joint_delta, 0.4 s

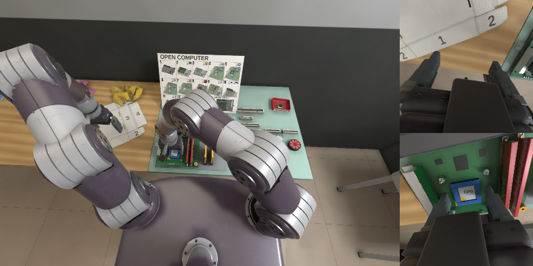R joints -52 44 33 76 0 27 51, 325 147 37, 0 0 -100, 0 -100 0, 66. L joints 37 23 30 94 0 32 -38, 369 426 151, 1 0 -100, 0 -100 0, 94. Torso joints 805. Base. Camera 8 7 807, 48 2 -88, 5 -100 0

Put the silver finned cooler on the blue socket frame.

R543356504607500535457500 L499500500500499500501500 B500500500
